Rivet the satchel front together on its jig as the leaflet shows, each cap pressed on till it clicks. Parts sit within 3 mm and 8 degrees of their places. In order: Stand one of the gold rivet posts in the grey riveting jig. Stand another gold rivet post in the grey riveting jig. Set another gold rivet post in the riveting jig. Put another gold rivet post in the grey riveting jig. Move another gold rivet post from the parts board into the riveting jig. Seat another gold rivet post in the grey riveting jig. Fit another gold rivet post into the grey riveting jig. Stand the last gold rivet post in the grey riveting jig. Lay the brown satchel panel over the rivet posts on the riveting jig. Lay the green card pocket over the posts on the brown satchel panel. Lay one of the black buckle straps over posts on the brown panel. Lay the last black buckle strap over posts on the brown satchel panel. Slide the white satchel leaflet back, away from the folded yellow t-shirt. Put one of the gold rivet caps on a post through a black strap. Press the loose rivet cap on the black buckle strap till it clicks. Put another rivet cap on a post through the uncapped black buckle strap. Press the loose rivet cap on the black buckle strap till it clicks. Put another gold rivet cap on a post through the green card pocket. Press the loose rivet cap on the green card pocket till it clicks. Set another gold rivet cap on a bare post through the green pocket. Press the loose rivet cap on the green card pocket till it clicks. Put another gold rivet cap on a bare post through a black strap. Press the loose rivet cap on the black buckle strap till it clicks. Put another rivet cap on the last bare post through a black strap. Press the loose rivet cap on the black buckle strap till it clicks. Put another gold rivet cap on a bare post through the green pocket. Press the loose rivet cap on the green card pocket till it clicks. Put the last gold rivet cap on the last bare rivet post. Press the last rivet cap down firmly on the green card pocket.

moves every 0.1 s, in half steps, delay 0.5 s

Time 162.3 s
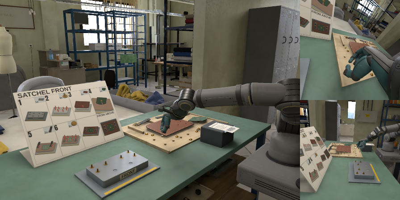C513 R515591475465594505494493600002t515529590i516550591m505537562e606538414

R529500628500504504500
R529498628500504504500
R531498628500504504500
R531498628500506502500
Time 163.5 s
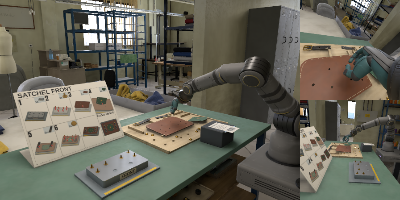C513 R531591544462592508503493600002t515529590i516550591m505537562e593526456

R531500628
R529502626500504502500
R529514620500504504500
R526530608
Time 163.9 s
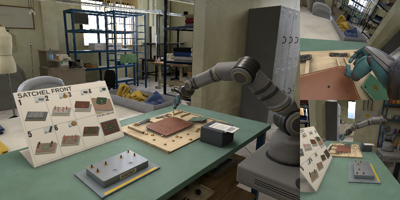C513 R536591564461592508506493600002t515529590i516550591m505537562e592528469

R520554583
R512572557
R506570534
R503552520
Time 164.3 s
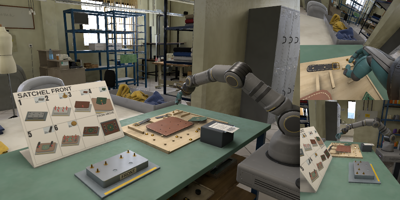C513 R541591587460591510509493599002t515529590i516550591m505537562e593535487

R501528508
hold
R500502500
R500500500
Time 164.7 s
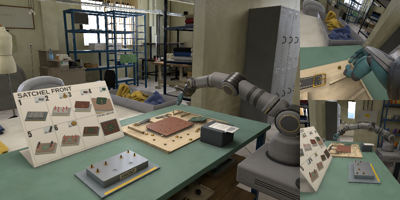C513 R545599603459591510510494599002t515529590i516550591m505537562e596547501

hold
hold
hold
hold
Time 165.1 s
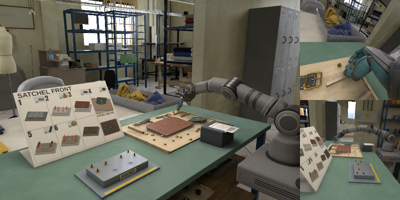C513 R545606606459591510510493599002t515529590i516550591m505537562e596552504

hold
hold
R502500498
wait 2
R500498500
hold
R498500502
R488504503
R476510506
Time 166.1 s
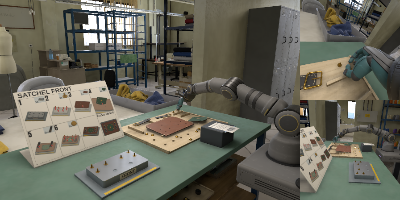C513 R546606606459591510510493599002t515529590i516550591m505537562e596552504

R468518506
R468524506
R478522506
R490518503
hold
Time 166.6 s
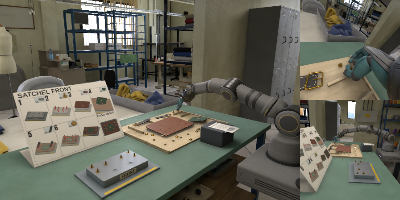C513 R544606606459591510510493599002t515529590i516550591m505537562e596553504

hold
hold
hold
hold
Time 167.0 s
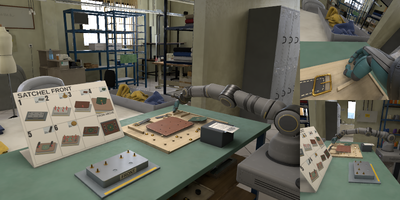C513 R539610607459591510510493599002t515529590i516550591m505537562e596561507

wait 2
Rt500506500i500496500
hold
Ri500496500
Rt500499500i500499500
Rt500501498i500498498m500500499
Rm500500497
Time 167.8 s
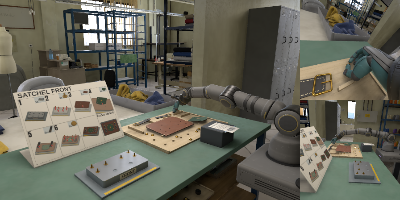C513 R539611607459591510510493599002t515529590i516550591m505537562e596562507

Rt500503499i500497499
Ri500498500m500500497
Rm500500497
hold
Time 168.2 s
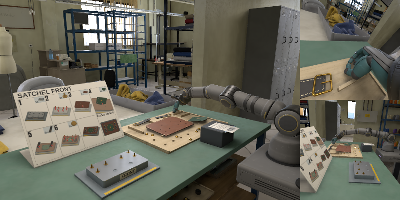C513 R539611607459590510510493599000t515532591i515547592m505537562e596562507

Rt501502499i501497499
hold
R500492500
R500478498
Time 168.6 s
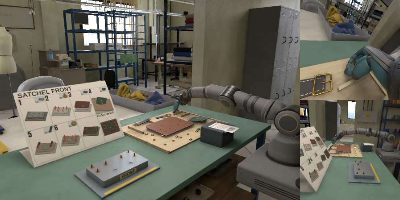C513 R539611607459591510510493599000t514532590i516547592m505537559e596562507

R497452490
R492424476
R482418451500498500500
R472432424500494500500e473416426
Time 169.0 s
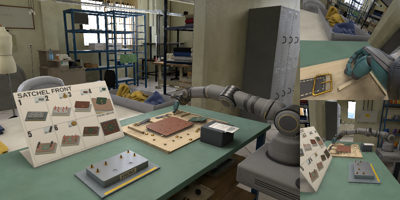C513 R539611607459591510510493599000t515532590i516546592m505537557e596562507

R465460400500488500500
R462482386500486500500
R460494383500484498500
R457500381500482498500
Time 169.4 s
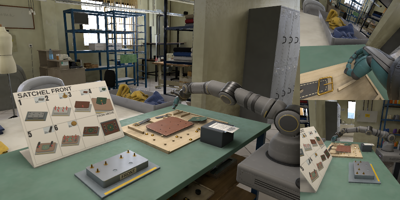C513 R538602604458590510510493599000t515532590i516546592m505537557e595557505

R458500383498482498500
R457500381498482500500
R458500383498482500500
R458500383500482500500
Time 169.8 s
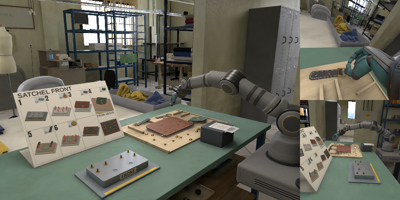C513 R532595587457590508503493600000t515532590i516546592m505537557e591542491

R458500383500484498500
R458498383500484498500
R458498383498484500500
R458500383498482500500
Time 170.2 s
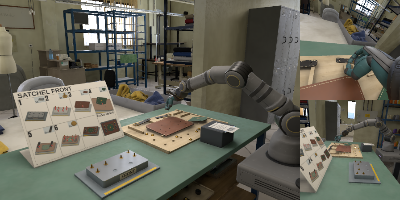C513 R524595565457590503492493599000t515532590i516546592m505537557e591533478

R458500383498482500500
R458500383500482498500
R458498383500484500500
R458500383500484500500
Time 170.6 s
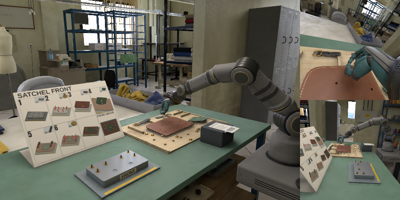C513 R515595541457590499481492598000t515532590i516546592m505537557e592527463

R458500383498482500500
R458500383498482500500
R458498383498482500500
R456498383500482500500
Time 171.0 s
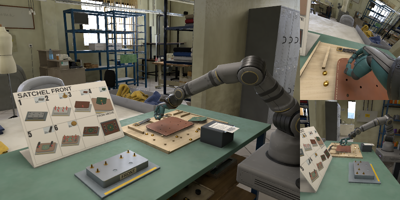C513 R508595522458591494472493596000t515532590i516546592m505537557e593526455

R456498383500482500500
R458500385500484500500
R458500385500484500500
R458500383498482500500
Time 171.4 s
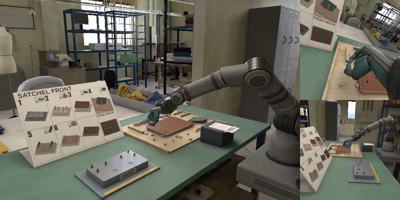C513 R501595501459590490462493592000t515532590i516546592m505537557e594527445

R458498383498482500500e495532460
R458498383498482500500e493536462
R458498383500482500500e489538465
R458500383500482502500e486538475
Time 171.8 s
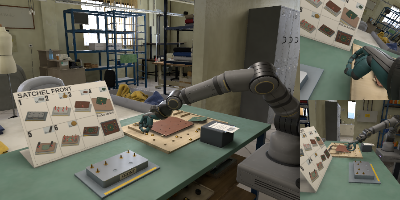C513 R493595479460591486452493588000t515532590i516546592m505537557e595530437

R458500383500482502500
R456500383500482502500
R458506389498484500500
R463520398498488500500
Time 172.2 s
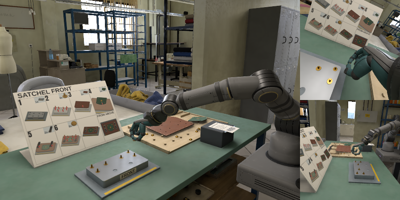C513 R485595458462591481443493582000t515532590i516546592m505537557e594535429

R472530420498492500500
R480532447
R490526473
hold
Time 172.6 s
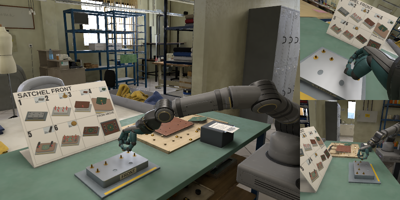C513 R477595436464591477435493575000t515532590i516546592m505537557e591543425

hold
hold
hold
hold
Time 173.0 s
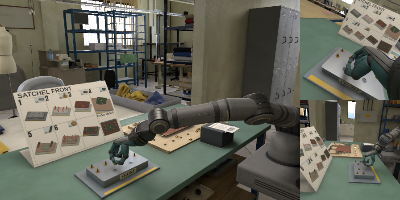C513 R472600423466591475431493572000t515532590i516546592m505537557e586553425

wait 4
R500498504
hold
hold
hold
R504508504
R506516506
R506518506
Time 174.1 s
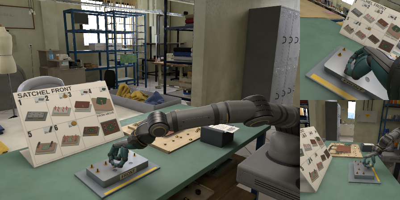C513 R472601422465590475431493572000t515532590i516546592m505537557e586554425

R504514504
R502510502
R500508500
R498504500
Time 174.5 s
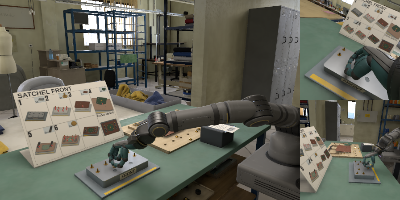C513 R472603422465590475431494572000t515532590i516546592m505537557e586554424

R498502498
R496502496
R496502496
hold
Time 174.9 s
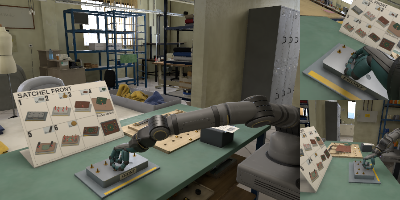C513 R472605423465590475431493572000t515532590i516546592m505537557e586554424

hold
hold
Rt500501500i500499499
hold
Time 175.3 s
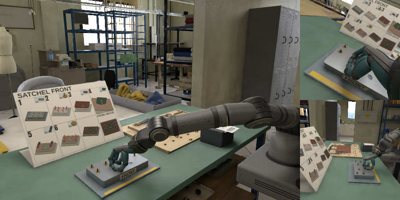C513 R472605422465590475431493572000t515533590i516546592m505537557e586555424

Rt500499500i500501500
Rt500498500i500501500
Rt500497500i500502500
Rt500497500i500503500
R500498502t500496500i500504500
Rt500496500
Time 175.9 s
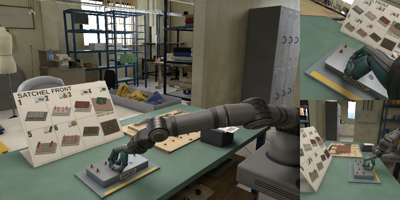C513 R471605421465590475431493572000t515533590i516546591m505537557e585556424

hold
Rt500499500i500502500m500500502
Rt500501500
R500490502i499501500m500500502
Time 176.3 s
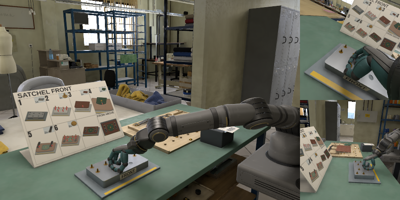C513 R471605422465590475431493572000t515530590i516548591m505537557e585556424

R502482504t500500501m500500503
R513470513
R526468524m500500502
R530472528m500500502
R526482524
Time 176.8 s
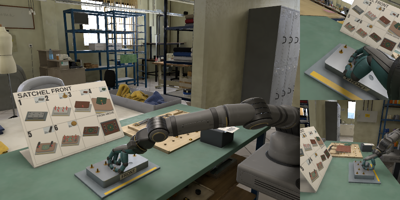C513 R471605422465590475431493572004t515527590i516552591m505537558e585556424

R515492515
R507496508
hold
hold
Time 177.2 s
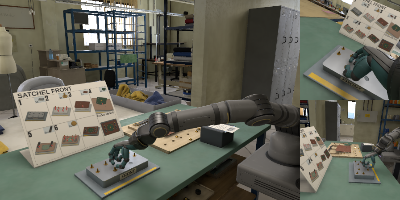C513 R473601423465590475431493572005t515527591i515552591m505537561e587552424

hold
hold
hold
hold
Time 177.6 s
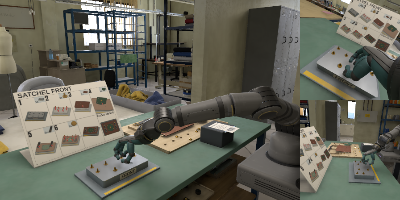C513 R476599426465590475431493572005t515527591i515552591m505537562e590547423

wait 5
R491504493
R481512483
R476524480
R479528481
R487524489
R494516494
hold
R500502502
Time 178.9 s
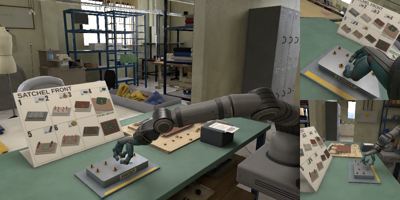C513 R475600425465590475431493572005t515527591i515552591m505537562e589549423

hold
hold
Rt499505500i500495500
hold
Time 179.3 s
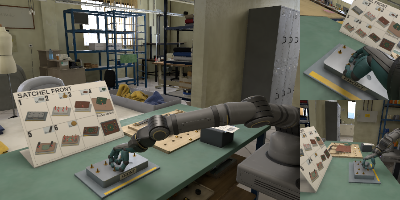C513 R472605422465590475431493572005t515527591i515552591m505537562e586555424

Ri501495500
Rt500503500i500495500
Rt500498500i500495500
Rt500500499i500499499
Rt501502498i501499498m500500498
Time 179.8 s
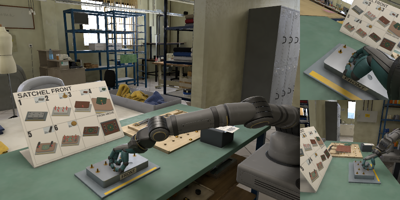C513 R472605422465590475431493572001t515529591i515550592m505537562e586555424

Rm500500497
Rt500504498i500497499
Rt500503499m500500497
hold
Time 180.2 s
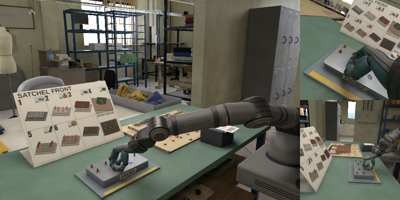C513 R472605422465590475431493572000t514530591i516545592m505537562e586555424

Rm500500497
hold
Rm500500498
hold
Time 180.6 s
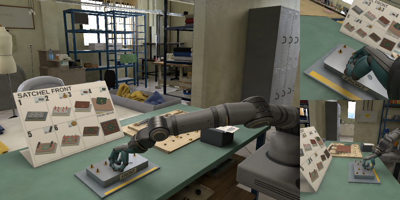C513 R472605422465590475431493572000t514532590i516545592m506537559e586555424

R502500500
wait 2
R500500498
R500502496
hold
R502500498
hold
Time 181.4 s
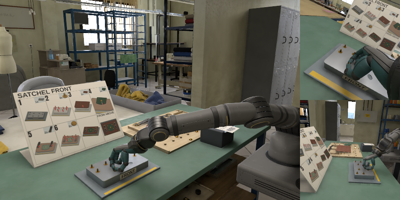C513 R472605422465590475431493572000t514532590i516545592m506537556e586555424

hold
Rt500501500i500498499
Rt500499500i500499500
Ri500501500
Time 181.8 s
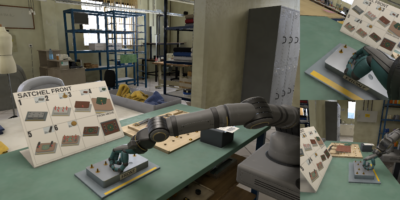C513 R472605421465590475431493572000t514532590i516545592m506537556e586556424

Rt500498500i500502500
Rt500497500i500502500
Rt500497500i499503500
Rt500496500i499504500
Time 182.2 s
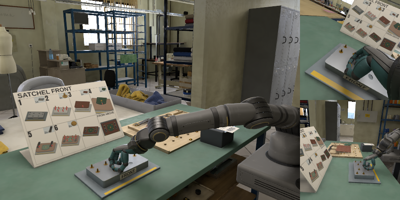C513 R472605421465590475431493572000t514532590i516546592m506537556e586556424

Rt500496500
Ri500501500
hold
R500494502
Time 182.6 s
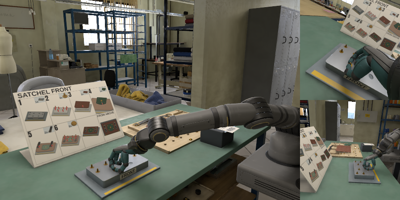C513 R472605421465590475431494572000t514530590i516548592m506537556e586556424

R500486502t500499501
R507476510t500500501i500501500m500500501
R518468523t501501501m500500504
R526470530m500500505
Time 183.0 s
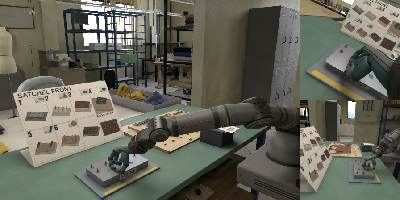C513 R472605421465590475431494572005t514526589i515551592m506537556e586556424

R526478530t500501500m500500504
R520486521m500500503
R509492511
R504496506502500500500
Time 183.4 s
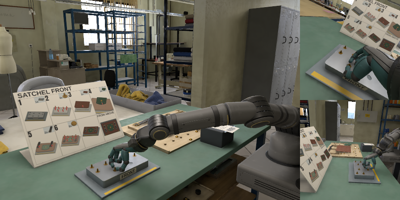C513 R472603422465590475431493572006t514526590i515551592m506537556e586555424

hold
hold
hold
R498498502504492498500
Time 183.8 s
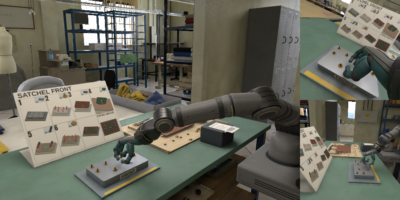C513 R476599426465590475431493572005t514527591i515552592m506536561e590547423

R496498500508484497500
R494496502512474495500
R492494503516468495500
R492494501518462493500
R492494501520462493500
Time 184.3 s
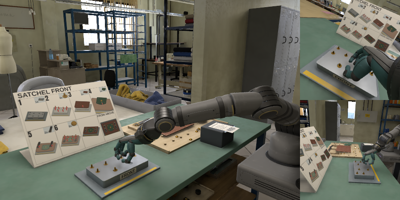C513 R477599426465591476431493572005t514527591i515552592m506537562e590547423

R492496501520462493500
R492494501520462493500
R492494501518462493500
R492494501518462493500
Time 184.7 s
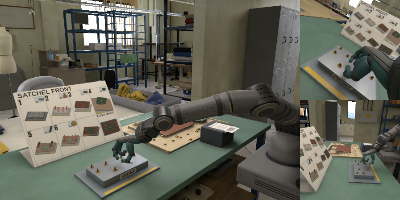C513 R476599426471593477422490562005t514527591i515552592m506537562e589546426

R492494501518462493500
R494494498520462493500
R494494498520462493500
R494496500518464493500
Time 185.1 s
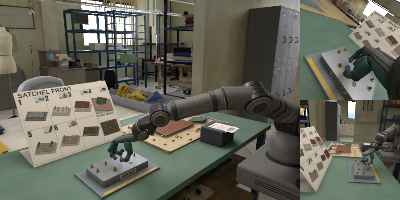C513 R474598426481597484408488537005t514527591i515552592m506537562e586545433

R494496502514470495500
R496496502510478495500
hold
hold
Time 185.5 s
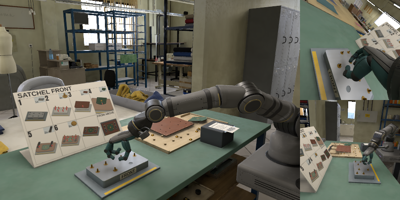C513 R473597426488599493401489513005t514527591i515552592m506537562e582547438

hold
hold
hold
hold
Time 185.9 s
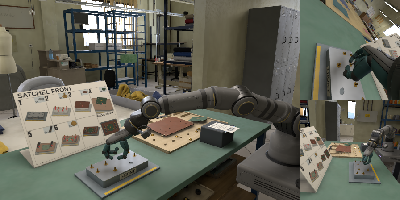C513 R472597426493600500400493495005t514527591i515552592m506537562e579551442

hold
R502512494
R501524486
R501536482
R501538486
R501530492
R502518498
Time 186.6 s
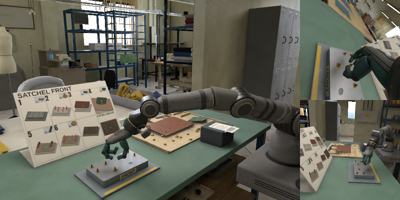C513 R472597426493600500400493494005t514527591i515552592m506537562e579551442

R502508500
hold
hold
hold
